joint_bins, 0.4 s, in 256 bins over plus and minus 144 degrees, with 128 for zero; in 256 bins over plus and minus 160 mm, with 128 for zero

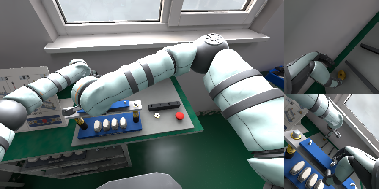R joints 106 24 -83 109 94 -106 144, 425 86 178, -1 5 -100, 100 1 -1, 17, tips 13 18 92, 14 57 93, 5 38 53. L joints 76 36 -65 56 70 -61 58, 706 180 61, 0 0 -100, -100 3 0, 44, tips 13 -11 105, 20 -67 105, 5 -67 105. Torso joints 230. Base. Head -9 41. Camera 151 -12 551, 64 -12 -76, -16 -99 2

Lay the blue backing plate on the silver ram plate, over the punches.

129 128 128 128 129 128 128 70 128 121 129 126 136 131 128 128 128 128 128 128 128 128 128 128 137 128 128 128 128 128 128 128 128 128 128 128 128 128 128 128
